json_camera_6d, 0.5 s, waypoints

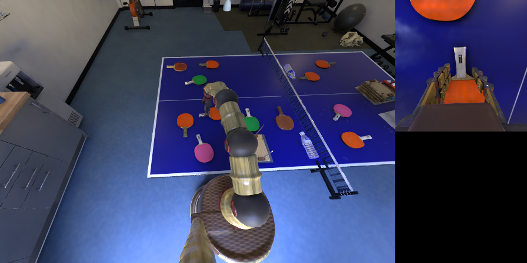R 79 -184 1226, -3 50 87, -16 -86 49, 56. Base. Head -3 60. Camera 1038, 0 -49 -87
{"arm": {"position": [0.079, -0.184, 1.226], "rotation": [-0.987, 0.121, -0.105, -0.157, -0.859, 0.487], "gripper": 0.056}, "base": [0.000, 0.000, 0.000], "head": [-0.050, 1.052]}

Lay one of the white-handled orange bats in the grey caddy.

{"arm": {"position": [0.077, -0.163, 1.263], "rotation": [-0.986, 0.129, -0.108, -0.165, -0.861, 0.482], "gripper": 0.056}, "base": [0.000, 0.000, 0.000], "head": [-0.050, 1.052]}
